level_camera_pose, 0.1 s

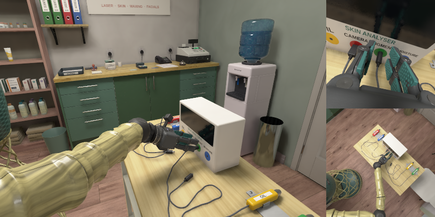R 94 398 623, 82 45 36, 40 1 -92, 34. Camera 483, -1 37 93, 100 3 0
R523599406582545536540501408034

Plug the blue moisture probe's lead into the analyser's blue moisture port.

R515594407585545528531501405035
